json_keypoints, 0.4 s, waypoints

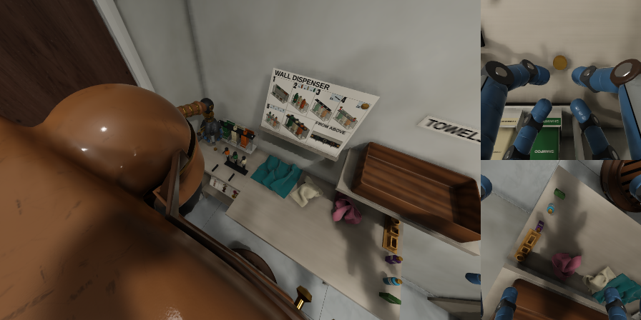R 487 -453 469, 0 0 -100, 0 100 0, 195, tips 0 -110 179, 109 0 179, 0 109 179, -109 0 179. L 513 759 112, 0 0 -100, -84 55 0, 43, tips 0 32 179, 32 0 179, 0 -31 179, -31 0 178. Base. Head 45 53. Camera 87 54 946, 42 42 -80, 71 -70 0
{"right": {"points": [487.1, -453.4, 588.5, 486.9, -561.1, 468.5, 486.9, -345.7, 468.5], "thumb": [0.0, -109.6, 178.9], "index": [109.4, -0.1, 179.0], "middle": [0.1, 109.4, 179.0], "ring": [-109.4, -0.1, 179.0]}, "left": {"points": [512.7, 758.9, 231.5, 486.2, 776.0, 111.5, 539.4, 741.4, 111.6], "thumb": [0.0, 31.9, 178.8], "index": [31.8, -0.3, 178.9], "middle": [-0.3, -31.0, 178.5], "ring": [-31.3, 0.2, 178.4]}, "base": [0.0, 0.0, 0.000], "head": [0.790, 0.930]}

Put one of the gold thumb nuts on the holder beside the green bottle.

{"right": {"points": [487.4, -453.3, 588.4, 487.2, -561.0, 468.4, 487.2, -345.6, 468.4]}, "left": {"points": [512.6, 759.0, 224.6, 489.1, 774.4, 104.6, 536.2, 743.7, 104.6], "thumb": [0.0, 26.9, 176.8], "index": [24.3, -0.3, 175.9], "middle": [-0.3, -24.5, 176.0], "ring": [-25.3, 0.2, 175.9]}}
